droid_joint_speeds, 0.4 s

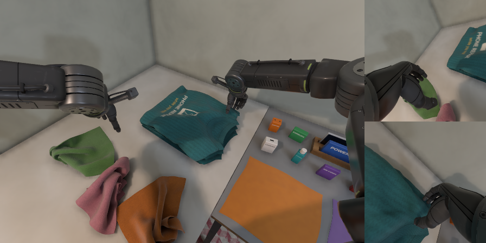R joints 103 43 -123 79 77 -65 89, 612 -321 875, -14 15 -98, 66 -72 -21, 44, tips 13 11 105, 18 67 105, 3 68 105, -11 68 102, -23 69 92. L joints 126 34 -121 122 71 -71 109, 497 105 1002, 3 -8 -100, -95 -30 0, 53, tips 13 -7 104, 18 -73 105, 3 -72 105, -10 -72 102, -23 -74 91. Torso joints 673. Base. Head -12 46. Camera 133 -17 1344, 68 -14 -72, -20 -98 0

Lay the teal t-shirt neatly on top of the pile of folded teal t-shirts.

[0.13, 0.04, 0.01, 0.12, -0.05, -0.11, 0.00, 0.45, 0.000, 0.000, 0.000, 0.000, 0.000, 0.000, 0.000, 0.000, 0.000, 0.000, 0.000, 0.000, 0.000, 0.000, 0.000, 0.00, 0.00, 0.00, 0.00, 0.00, 0.00, 0.00, 0.34, 0.000, 0.000, 0.000, 0.000, 0.000, 0.000, 0.000, 0.000, 0.000, 0.000, 0.000, 0.000, 0.000, 0.000, 0.000, 0.000, 0.000, 0.000, 0.000, 0.00, 0.00]
